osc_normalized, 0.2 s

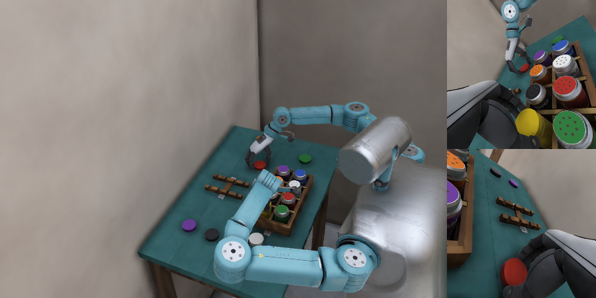R 650 -198 867, 0 1 -100, 59 81 1, 47, tips 15 15 124, 21 78 125, 4 76 125. L 486 44 941, 0 -3 -100, -74 67 -2, 45, tips 16 -16 124, 21 -77 126, 4 -75 125. Base. Camera -55 914 2004, 49 -61 -62, -82 -57 -8

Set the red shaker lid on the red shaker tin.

[0.000, 0.000, 0.000, 0.000, 0.000, 0.000, 0.33, 0.002, 0.042, -0.003, 0.004, -0.027, 0.000, 0.003, 0.018, -0.002, 0.001, 0.000, -0.004, 0.000, 0.000, 0.000, 0.04, -0.003, 0.055, 0.004, 0.002, -0.035, 0.003, 0.000, -0.022, 0.003, 0.000, 0.000, 0.000]
